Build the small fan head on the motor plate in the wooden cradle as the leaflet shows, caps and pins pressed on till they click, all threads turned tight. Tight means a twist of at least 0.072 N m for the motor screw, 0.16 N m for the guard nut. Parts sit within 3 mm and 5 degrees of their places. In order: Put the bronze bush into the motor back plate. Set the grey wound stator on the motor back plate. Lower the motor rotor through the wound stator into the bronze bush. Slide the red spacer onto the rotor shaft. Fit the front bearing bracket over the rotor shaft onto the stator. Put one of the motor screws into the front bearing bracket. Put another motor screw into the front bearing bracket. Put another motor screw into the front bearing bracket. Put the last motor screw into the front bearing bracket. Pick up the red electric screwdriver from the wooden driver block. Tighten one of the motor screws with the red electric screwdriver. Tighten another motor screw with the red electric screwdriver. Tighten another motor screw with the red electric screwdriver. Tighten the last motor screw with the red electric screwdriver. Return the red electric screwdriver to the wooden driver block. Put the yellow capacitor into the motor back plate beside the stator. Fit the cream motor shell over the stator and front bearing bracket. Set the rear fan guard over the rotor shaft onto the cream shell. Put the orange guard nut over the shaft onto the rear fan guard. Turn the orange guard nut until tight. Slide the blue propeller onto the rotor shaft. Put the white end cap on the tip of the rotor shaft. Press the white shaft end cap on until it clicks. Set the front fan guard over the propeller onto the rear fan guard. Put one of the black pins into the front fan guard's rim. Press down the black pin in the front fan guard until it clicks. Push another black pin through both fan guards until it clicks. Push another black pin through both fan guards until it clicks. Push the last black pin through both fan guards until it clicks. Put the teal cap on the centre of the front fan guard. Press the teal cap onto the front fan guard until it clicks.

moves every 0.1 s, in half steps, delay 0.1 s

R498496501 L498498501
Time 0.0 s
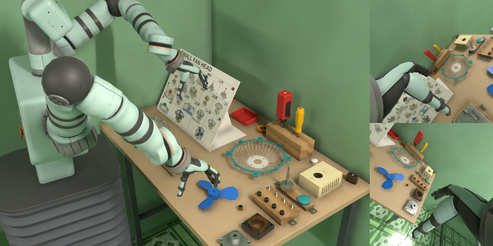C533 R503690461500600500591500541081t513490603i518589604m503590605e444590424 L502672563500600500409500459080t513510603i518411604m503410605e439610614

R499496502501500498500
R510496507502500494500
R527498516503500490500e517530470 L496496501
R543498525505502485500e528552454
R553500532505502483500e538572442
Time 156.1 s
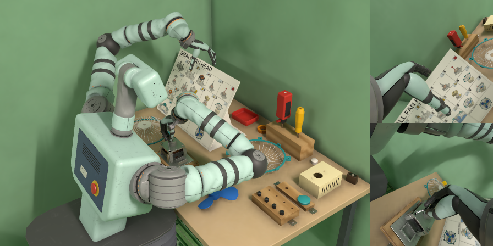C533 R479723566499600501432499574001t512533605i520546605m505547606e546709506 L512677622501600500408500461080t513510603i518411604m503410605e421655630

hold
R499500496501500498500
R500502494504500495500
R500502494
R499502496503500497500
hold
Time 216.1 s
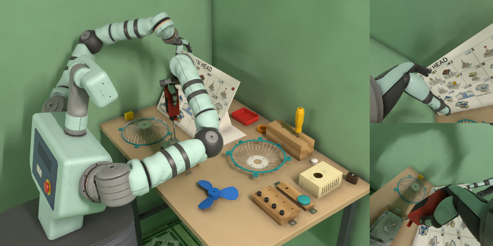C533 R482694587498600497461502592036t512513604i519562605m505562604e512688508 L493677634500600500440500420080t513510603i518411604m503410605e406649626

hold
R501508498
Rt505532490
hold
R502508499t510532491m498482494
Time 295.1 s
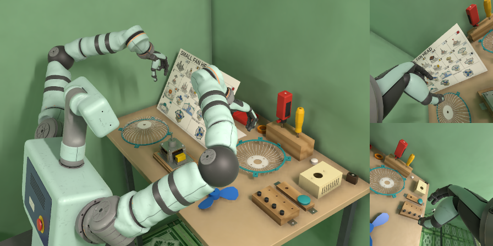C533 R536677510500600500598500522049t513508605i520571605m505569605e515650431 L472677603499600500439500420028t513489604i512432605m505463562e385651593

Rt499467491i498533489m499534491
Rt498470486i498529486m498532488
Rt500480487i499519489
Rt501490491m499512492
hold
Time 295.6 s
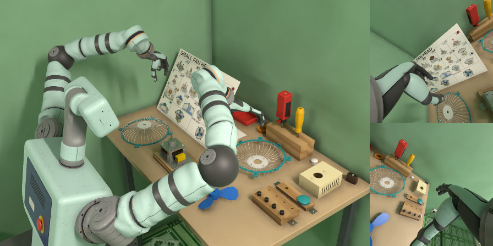C533 R536677510500600500598500522081t512470591i518609590m504607593e515650431 L472677603499600500439500420028t513489604i512432605m505463562e385651593

hold
B503501500
B512503500
B525506500
L505504506498500499500 B537510500
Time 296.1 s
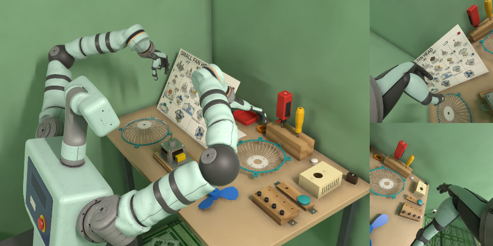C533 R537676511500600501598499522081t513469589i518610590m504610591e516650433 L474676604500600501439500420028t513489604i512432605m505463562e387651595

B546513500
L502502507 B551514500
B552514500
B549513500
B543512500
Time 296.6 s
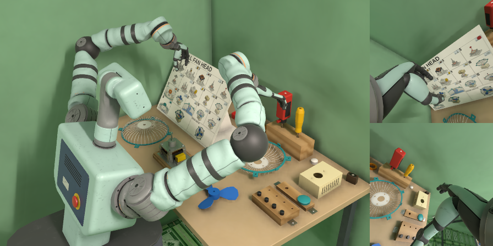C533 R558677535500600500598500522081t513469589i518610590m504610591e537650456 L495677628500600499439499421028t513489604i512432605m505463562e407651618

B534509500
B522506500
B510502500
hold
hold
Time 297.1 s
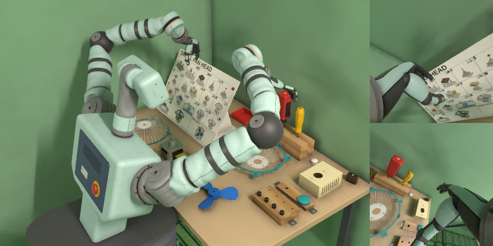C533 R565677543500600500598500522081t513469589i518610590m504610591e544649463 L502677636500600499439500420028t513489604i512432605m505463562e414651626

hold
hold
hold
hold
hold
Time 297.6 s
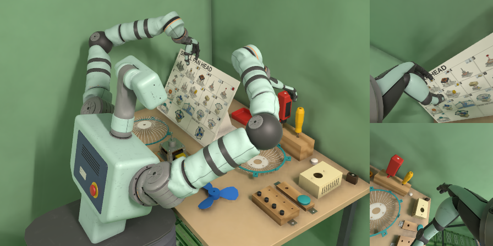C533 R566677543500600500598500522081t513469589i518610590m504610591e544650464 L502677636500600499439499420028t513489604i512432605m505463562e415651626

hold
hold
R508508502501490498500t500502502i500498502m500498502
R519520506502478494500t500508507i500492507m500492507
R535532508505464491500t500511509i500489509m500489509
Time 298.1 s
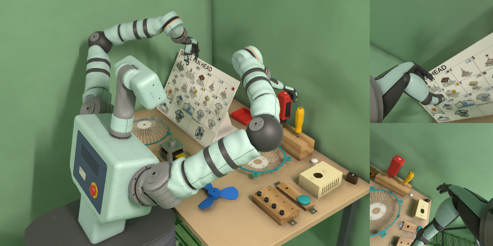C533 R567679543502600501596498530081t513471591i518607592m504608593e546653462 L502677636500600500439500420028t513489604i512432605m505463562e415651626

R545544511506450487500t500510508i500490508m500490508
R550552508506444485500m500495504
R549554504506442485500t500501501m500499500
R548556500507440483500t500504501i499491503m500495501
R545556495507440483500t500499499i500499500m500499501
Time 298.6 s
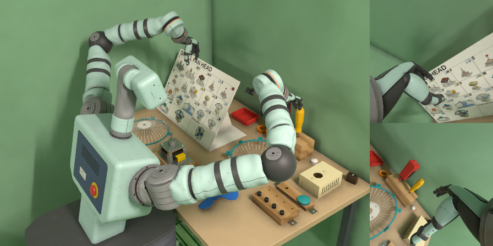C533 R580692546511599508571486569081t513481599i518598600m503599600e553668455 L502677635500600500439500421028t513489604i512432605m505463562e415651626

R543556490506440485500t500500499
R542556483506440485500t500499499m500501500
R540556478506440485500
R538556471506440485500
R535556465507440483500
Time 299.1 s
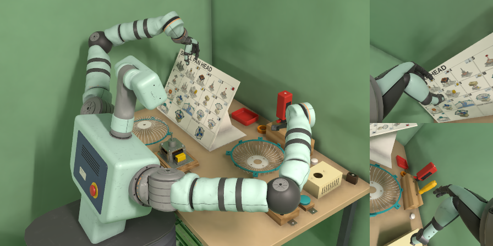C533 R593710542517596523514475596081t513482599i518597600m503598601e555689444 L502677635500600500439500421028t513489604i512432605m505463562e415651626

R533556460507440483500
R530556455506440485500
R527556452506440485500
R522550454505444485500
R516544461503450484500
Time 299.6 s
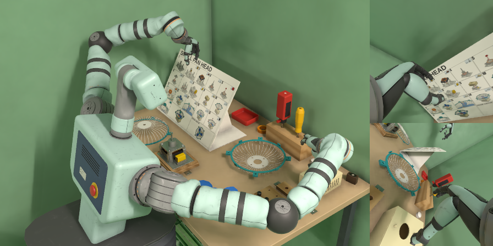C533 R601725530513591538458470586081t513482599i518597600m503598601e555704446 L502677635500600500439500421028t513489604i512432605m505463562e415651626

R510542474501468490500e502532534
R505538485e500534523
R500522492498498499500
R497504497
hold
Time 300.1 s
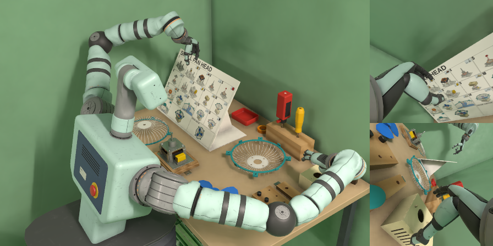C533 R603734526511590541445471578081t513482599i518597600m503598601e555710449 L502677635500600500439500421028t513489604i512432605m505463562e415651626

hold
hold
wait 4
R498496501
hold
hold
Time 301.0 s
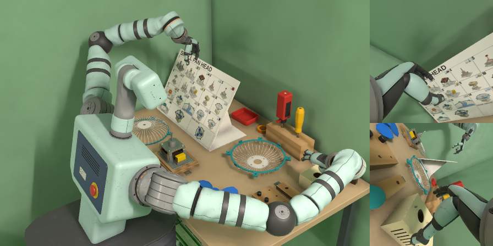C533 R603733526511591541445471579081t513482599i518597600m503598601e555710449 L502677635500600500439500420028t513489604i512432605m505463562e415651626

R496496499
hold
R496500499
R496512499
R496526499
R496536499
R496542501
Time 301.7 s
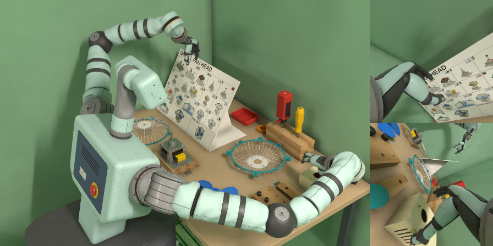C533 R603738526511591541445472579081t513482599i518597600m503598601e554713449 L502677635500600500439500420028t513489604i512432605m505463562e415651626

R498536499
R498522499
R496510499
hold
hold
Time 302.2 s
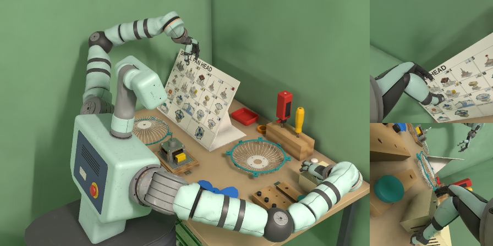C533 R603746526511591541445471579081t513481599i518597600m503598601e554716450 L502677635500600500439500421028t513489604i512432605m505463562e415651626

Rt500502502i500497502m500498502
Rt500507505i500492505m500492505
Rt500511505i500488505m500488504
Rt500506503i500498501m500487503
Rt501499499i500497501m500498500
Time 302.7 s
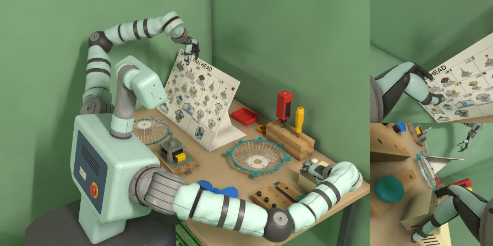C533 R602745526511591541445471579081t512485601i518594602m503590605e554716450 L502677635500600500439500420028t513489604i512432605m505463562e415651626

Rt500515505i500490504m500497501
Rt500527505i499482505m500494501
Rt500536505i499476505m500490501
Rt501530503i500474506m500488501
Rm500487501
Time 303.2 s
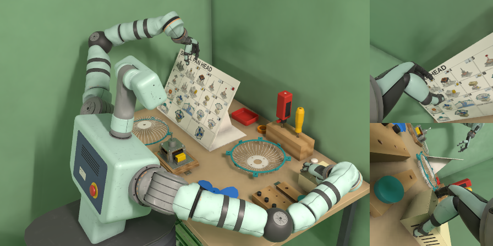C533 R603745526511591541445471579081t512492604i517593602m503590605e554716450 L502677635500600500439500421028t513489604i512432605m505463562e415651626

hold
hold
R498484499
R498466499
R498442499
R496428499
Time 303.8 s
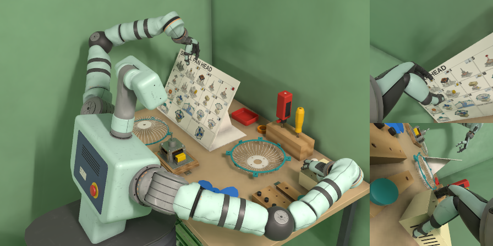C533 R603739526511591541445471579081t512491603i518592603m504589605e554713449 L502677635500600500439500420028t513489604i512432605m505463562e415651626

R496432499
R496450499
R498472499
hold
hold
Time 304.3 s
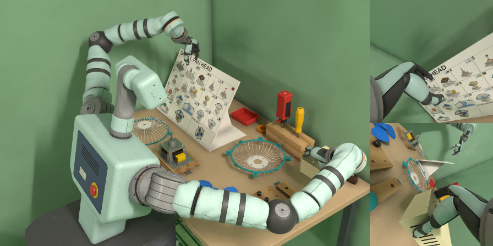C533 R603728527511591541445472579081t512491603i518592603m504589605e555708450 L502677635500600500439500420028t513489604i512432605m505463562e415651626

hold
B499500500
B492500500
B478500500
B464501500
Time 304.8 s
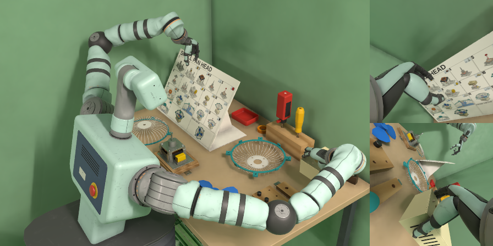C533 R600730525511591540445471579081t512491603i518592603m504589605e552708447 L500678634499600499439499420028t513489604i512432605m505463562e411651623

B452501500
B446500500
B445500501
B448501501
Rt500529503 B456501500
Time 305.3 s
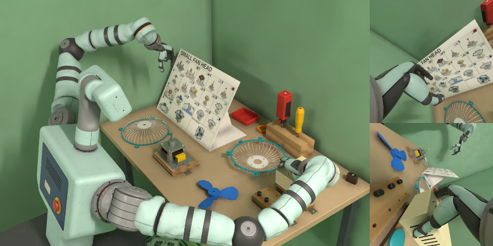C533 R574728509511591541445471578081t512491603i518592603m504589605e528708433 L473676618500600500439500420028t513489604i512432605m505463562e387651609

R501500502 B469500500
B485500500
hold
hold
hold
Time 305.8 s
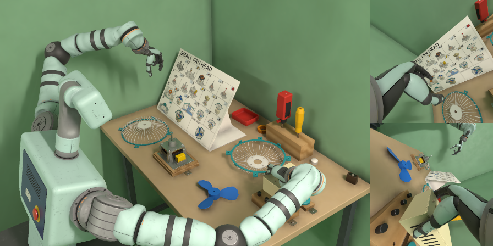C533 R568729505511591541445471579081t512491603i518592603m504589605e521708429 L468677614500600500439500420028t513489604i512432605m505463562e381651604

hold
hold
hold
hold
hold
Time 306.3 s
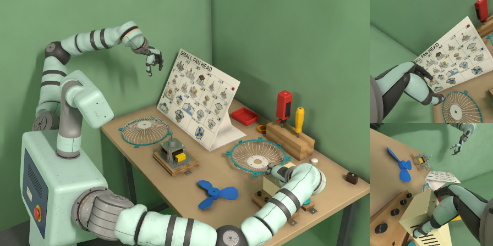C533 R568728505511591541445471579081t512491603i518592603m504589605e521708428 L467677614500600500439500420028t513489604i512432605m505463562e380651604

hold
Rt500528503m499488501 L514496510
L531496522
L552498534
L565496542
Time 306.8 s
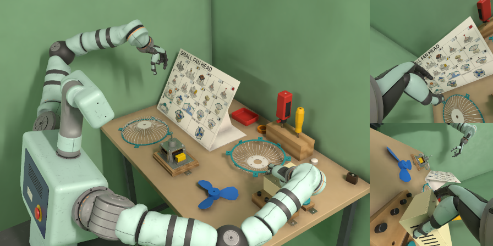C533 R568728505511591541445472579081t512490603i518592603m503589605e521708428 L472677617500600499440499420028t513489604i512432605m505463562e384651604

L554496535
L534498520
L512496508
hold
L498496501
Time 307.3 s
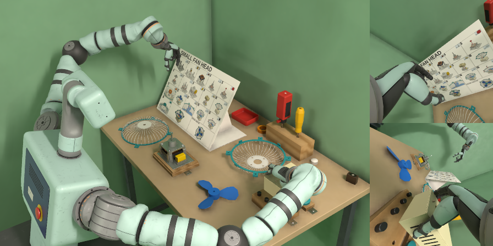C533 R568728505511591541445471579081t512490603i518591603m503588605e521708428 L483676624500600499439499420028t513489604i512432605m505463562e395650603

hold
L498498499 B501501500
B507507500
B518516500
Rt501528504 B527524499
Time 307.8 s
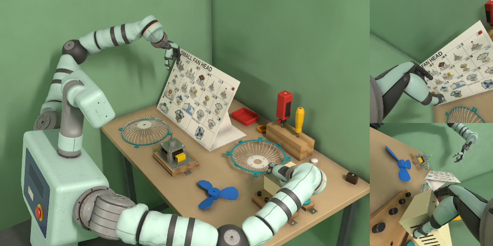C533 R569728508511590541445471578081t512490603i518591603m503588605e522708433 L484675627500600500439501420028t513489604i512432605m505463562e397650608

B529526499
B523520500
B511510500
hold
hold
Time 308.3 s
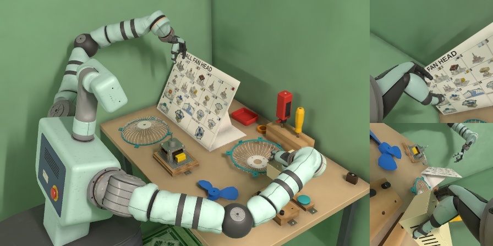C533 R573728522511591540445472579081t512490603i518591603m503589605e525708444 L488677642500600499439500421028t513489604i512432605m505463562e399650620

hold
hold
hold
Rt501527504
hold
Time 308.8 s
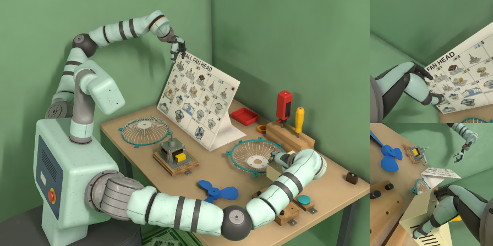C533 R573729522511591540445472579081t512490603i518591603m503589605e525708445 L489677641500600499439499421028t513489604i512432605m505463562e400650620

hold
hold
hold
Re501516517
Re499532525
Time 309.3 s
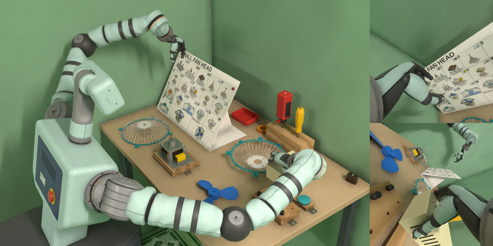C533 R573728521511591541445472579081t512490603i518591603m503589605e525708444 L488677641500600500439500421028t513489604i512432605m505463562e400650620

R496494499e497538530
Re496536536
Re494534540
Re495530538
hold
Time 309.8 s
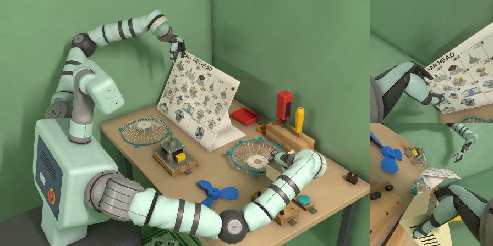C533 R572728521511591541445471579081t512490603i518591603m503589605e524719453 L488677641500600500439500421028t513489604i512432605m505463562e400650620

hold
hold
hold
R478490510500510500500
R455484524500520500500
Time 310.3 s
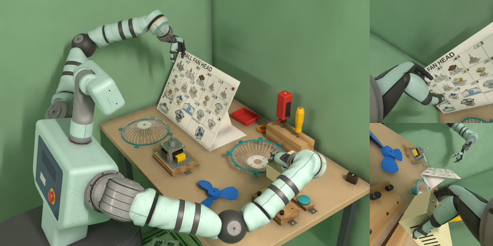C533 R572728522512591541446471579081t512490603i518591603m503589605e524720453 L488676641500600500439500421028t513489604i512432605m505463562e400650620

R427478541501532498500e480546475
R405470553500542500500e477544479
R395466559502546501500e485528487
R392466562502546499500e495512503
R392468564502546501500e505498524
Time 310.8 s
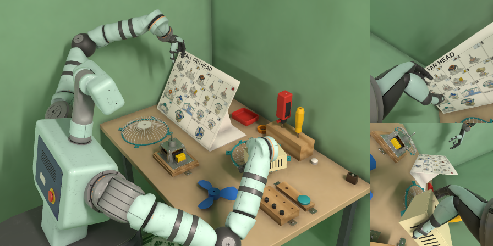C533 R547721536528591531482473595081t512490603i518591603m503588605e519729447 L488677641500600500439500421028t513489604i512432605m505463562e400650620

R393466565504546501500e513484548
R394466563502546501500e518472572
R394466563502548501500t502526504i500477504m500488501e519458599
R394466563502548501500e512444622
R394466563501548502500e500430640
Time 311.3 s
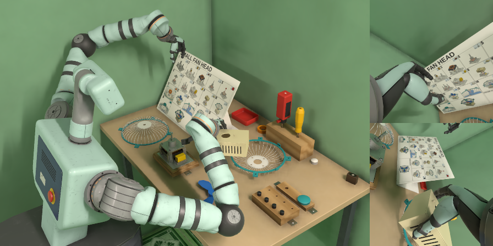C533 R519713554539590517526472592081t513489603i518591603m503588606e523719469 L488677641500600500439500421028t513489604i512432605m505463562e400650620

R396468561501550502500e484406645
R396468563500552500500e474350632
R396472561501546498500e450300613
R400478556502542499500e415296598
R406486551502542501500t499526503e385328587
